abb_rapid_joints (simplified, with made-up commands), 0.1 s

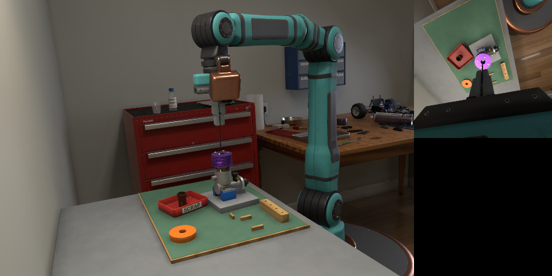R joints -27 -8 98 0 90 -57, 518 233 233, 0 0 -100, -99 10 0, 2. Camera 803 1072 372, -28 -94 -20, -95 30 -8
MoveAbsJ [-27.0,-8.0,98.3,-0.1,89.5,-57.2], v10, fine, tool0;
g_MoveTo 2.4;

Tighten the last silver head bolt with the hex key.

MoveAbsJ [-27.3,-7.6,97.8,0.0,89.6,-92.4], v30, fine, tool0;
g_MoveTo 0.4;
